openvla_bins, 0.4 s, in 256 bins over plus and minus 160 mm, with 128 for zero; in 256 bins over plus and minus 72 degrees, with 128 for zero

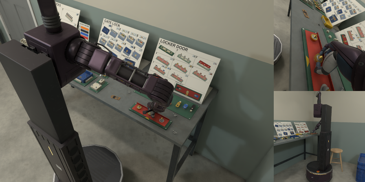R 81 137 1296, -1 73 68, -23 -67 71, 13, tips 11 21 91, 15 57 92, 6 38 53, -8 35 47, -18 35 43. Base. Camera 1803, 0 -73 -68

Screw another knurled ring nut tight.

128 128 128 128 125 126 0 126 121 133 126 136 135 128 128 128 127 129 128 128 128 128 128 128 128
